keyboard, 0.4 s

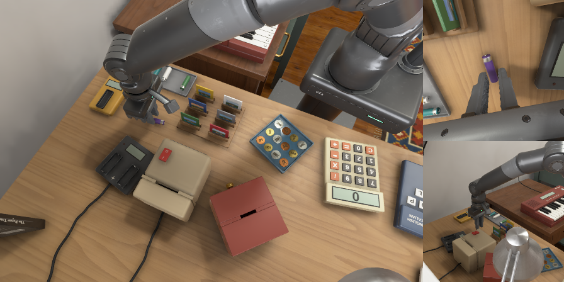R -158 590 322, 0 100 0, -30 0 -95, 17. Camera 633, 1 92 39, 100 -1 0

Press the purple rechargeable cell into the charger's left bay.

> f5 w2 q1
